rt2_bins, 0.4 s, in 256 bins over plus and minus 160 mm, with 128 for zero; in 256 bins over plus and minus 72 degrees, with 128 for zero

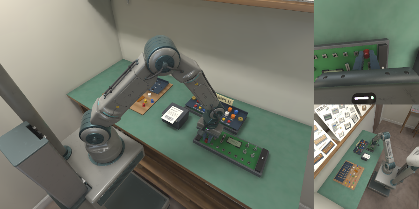R 413 -336 50, 0 0 -100, 1 100 0, 15. Base. Camera -138 -483 820, 56 46 -69, 59 -81 -6

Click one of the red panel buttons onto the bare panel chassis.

0 128 128 126 128 129 128 192 128 128 128
